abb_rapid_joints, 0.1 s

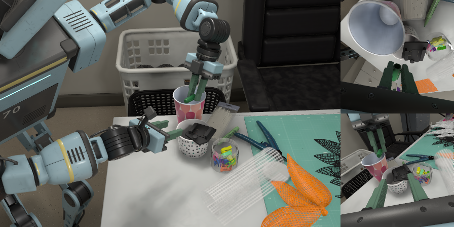R joints 119 4 -93 78 -51 23 -44, 526 233 185, 0 93 -36, 100 0 -1, 45. L joints 2 116 26 98 135 -74 103, 479 390 193, 0 -41 -91, 100 -1 0, 18. Torso joints 320. Camera 1152 -415 957, -54 56 -62, 73 68 -2
T_ROB_R: MoveAbsJ [119.2,4.3,-93.0,77.9,-51.5,23.2,-44.5], vmax, fine, tool0;
T_ROB_R: g_MoveTo 44.8;
T_ROB_L: MoveAbsJ [2.0,115.8,26.0,98.1,134.9,-73.5,102.9], vmax, fine, tool0;
T_ROB_L: g_MoveTo 17.8;
Set_torso [320.3];

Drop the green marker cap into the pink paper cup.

T_ROB_R: MoveAbsJ [119.1,4.2,-92.9,77.8,-51.5,23.4,-44.6], vmax, fine, tool0;
T_ROB_L: MoveAbsJ [11.6,106.5,20.9,100.8,129.3,-80.5,102.6], vmax, fine, tool0;
T_ROB_L: g_MoveTo 0.1;
